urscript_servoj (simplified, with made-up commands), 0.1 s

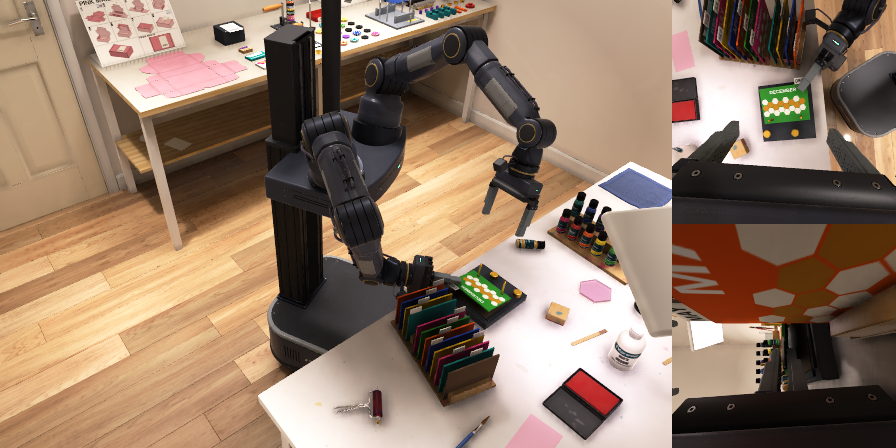R joints 50 77 3 111 116 77 56, 464 -240 805, 93 36 -12, -7 -15 -99, 7. L joints -35 67 -7 54 9 64 81, 536 -174 997, -7 -33 -94, -80 59 -14, 110. Torso joints 573. Base. Camera 623 -1262 1826, -35 69 -64, 89 45 0
right: servoj([0.8651, 1.3436, 0.0456, 1.9348, 2.0169, 1.3493, 0.9713])
right: rq_move(239)
left: servoj([-0.6182, 1.1656, -0.1224, 0.9359, 0.1590, 1.1138, 1.4168])
left: rq_move(0)
set_torso([0.573])
set_base([0.000, 0.000, 0.0000])

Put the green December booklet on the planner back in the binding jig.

right: servoj([0.8644, 1.3429, 0.0465, 1.9348, 2.0185, 1.3487, 0.9707])
right: rq_move(213)
set_base([0.000, 0.000, 0.0001])
